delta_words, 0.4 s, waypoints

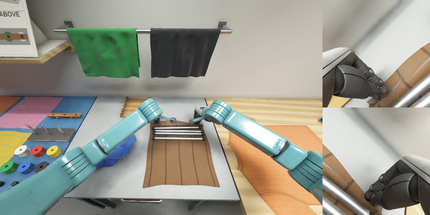R 184 514 403, 0 100 1, 1 -1 100, 0, tips 14 48 123, 22 49 125, 5 48 125. L -22 512 408, 0 100 1, -1 1 -100, 0, tips 13 -50 123, 22 -45 124, 3 -47 125. Base. Head 0 45. Camera 1289, 0 71 71, 100 0 0

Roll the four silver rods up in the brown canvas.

R up 9 away 1 tipaway 0t504510493i498493496m500501497 L up 9 away 1 tipaway 0t504490494i498504497m500499498 B500500500 E500500
